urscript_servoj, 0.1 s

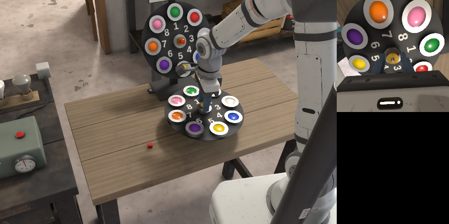R joints -23 17 124 0 39 112, 443 163 107, 0 0 -100, 100 3 0, 37. Torso joints 451. Camera -356 446 847, 72 -15 -68, -18 -98 2
servoj([-0.4023, 0.2945, 2.1602, -0.0021, 0.6859, 1.9483])
rq_move(170)
set_torso([0.451])

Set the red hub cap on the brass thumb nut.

servoj([-0.4649, 0.3020, 2.1200, -0.0026, 0.7195, 1.9133])
